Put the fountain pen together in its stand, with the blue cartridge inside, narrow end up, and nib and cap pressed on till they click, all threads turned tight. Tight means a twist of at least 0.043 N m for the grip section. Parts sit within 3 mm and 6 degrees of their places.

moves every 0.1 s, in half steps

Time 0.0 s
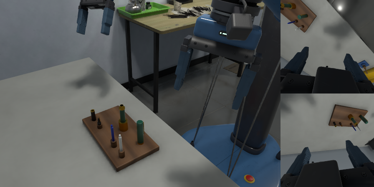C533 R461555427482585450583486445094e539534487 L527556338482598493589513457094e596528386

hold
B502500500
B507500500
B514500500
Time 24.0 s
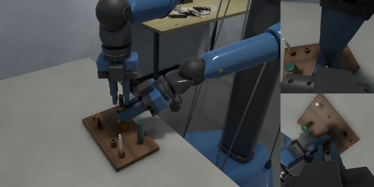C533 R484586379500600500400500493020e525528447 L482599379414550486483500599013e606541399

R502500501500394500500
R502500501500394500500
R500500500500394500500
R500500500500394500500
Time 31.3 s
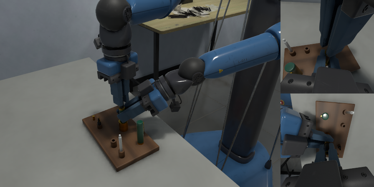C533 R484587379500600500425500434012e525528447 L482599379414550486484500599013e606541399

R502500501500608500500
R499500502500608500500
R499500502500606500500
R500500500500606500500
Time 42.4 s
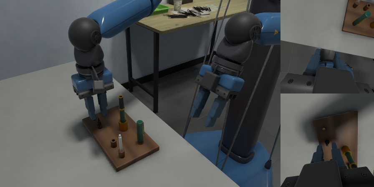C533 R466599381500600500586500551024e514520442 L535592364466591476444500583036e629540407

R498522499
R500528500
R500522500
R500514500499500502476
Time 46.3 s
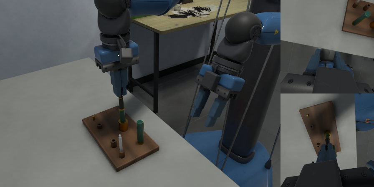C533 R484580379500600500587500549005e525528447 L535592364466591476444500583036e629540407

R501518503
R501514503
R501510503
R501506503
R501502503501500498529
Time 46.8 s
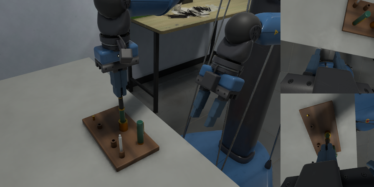C533 R484580379500600500587500549005e525528447 L535592364466591476444500583036e629540407

hold
hold
hold
hold
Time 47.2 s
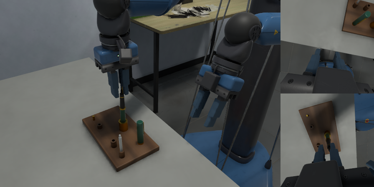C533 R484580379500600500587500549024e525528447 L535592364466591476444500583036e629540407

hold
hold
R500498500
hold
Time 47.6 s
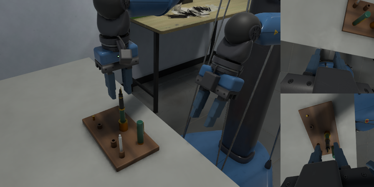C533 R484580379501600500587499549034e525528447 L535592364466591476444500583036e629540407

hold
R500474500
R503450499499494502500
R512454490494464508500
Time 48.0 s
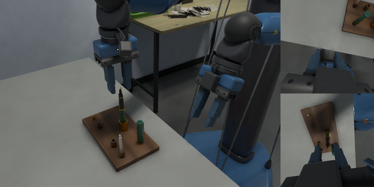C533 R484575379500600500586500551034e525528447 L535592364466591476444500583036e629540407

R524474483489430513500
R533494478489412517500
R535510475490408522500
R534524476492406525500
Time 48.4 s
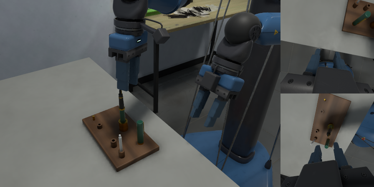C533 R489572375492599490548513587034e531531451 L535592364466591476444500583036e629540407

R529532476496406527500
R524536478499408530500
R519538483499408533500
R518542486502410537500
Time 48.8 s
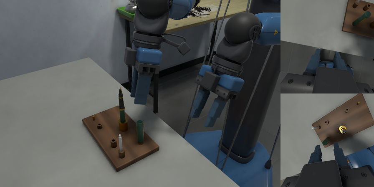C533 R496581369481595476467517593034e537535457 L535592364466591476444500583036e629540407

R515540487504416538500
R512532490503436530500
R507522495503458521500
R503510499502478510500
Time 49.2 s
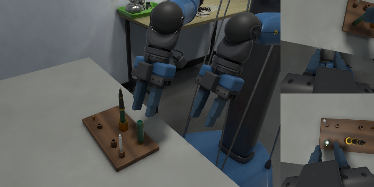C533 R498588367473591467425501566034e541537462 L535592364466591476444500583036e629540407

hold
R500498500500500500500
R500500500
hold
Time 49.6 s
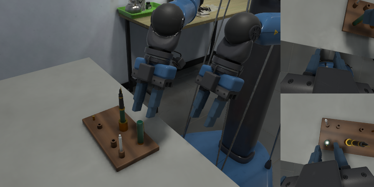C533 R498588367473590467423500563034e541537462 L535592364466591476444500583036e629540407

R495510496
R493520492
R492530489
R490534488
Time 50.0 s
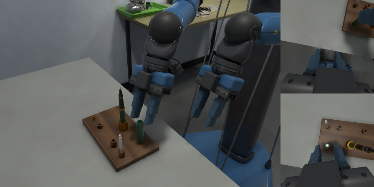C533 R497592365473590467423500563034e540536460 L535592364466591476444500583036e629540407

R491526491
R495516493499500502466
R497508496
R501504498500500500500
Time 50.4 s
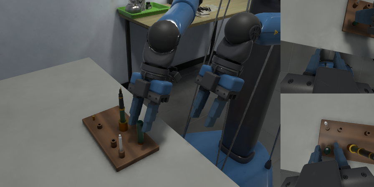C533 R496597364472590467423500563031e539536458 L535592364466591476444500583036e629540407

hold
hold
hold
hold
hold
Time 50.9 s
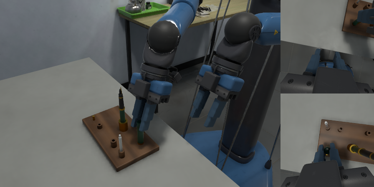C533 R496597364473590467423500563016e539536458 L535592364466591476444500583036e629540407

R499464502
R499428502
R497414505
R490414511
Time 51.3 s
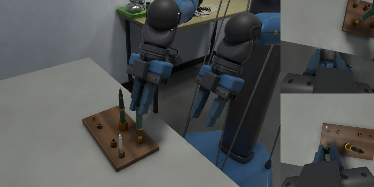C533 R495582365473590466423500563016e539536459 L535592364466591476444500583036e629540407

R484414519
R479416525
R472424531
R466436537
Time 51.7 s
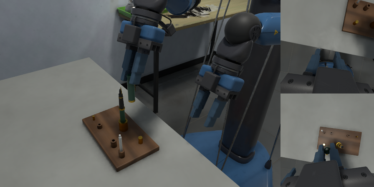C533 R490564371473590466423500563016e537536460 L535592364466591476444500583036e629540407

R465456541
R466476537
R475492528
R485500517
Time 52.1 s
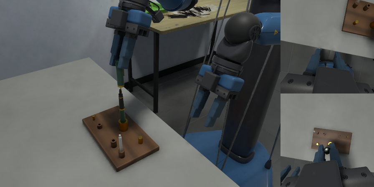C533 R484560378473590466423500563016e536536462 L535592364466591476444500583036e629540407

R494502508
R499500502
hold
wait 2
R500502500
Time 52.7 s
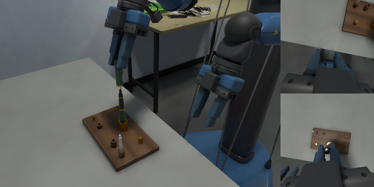C533 R483560378473590467423500563016e536537463 L535592364466591476444500583036e629540407

R500510500
R500520500
R500530500
R500536500
